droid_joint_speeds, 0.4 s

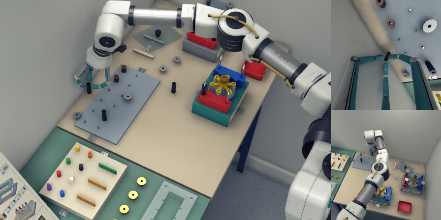R joints 102 18 -103 44 -85 69 82, 825 -100 40, 31 3 -95, -54 83 -15, 20, tips 0 -17 200, 14 8 199, -14 8 200. Torso joints 281. Base. Camera 48 793 1439, 29 -53 -80, -85 -52 4

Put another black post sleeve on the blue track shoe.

[-0.02, 0.01, 0.00, 0.01, -0.01, -0.02, 0.01, 0.88, 0.000, 0.000, 0.000, 0.000, 0.000, 0.000, 0.000, 0.000, 0.000, 0.000, 0.000, 0.000, 0.000]
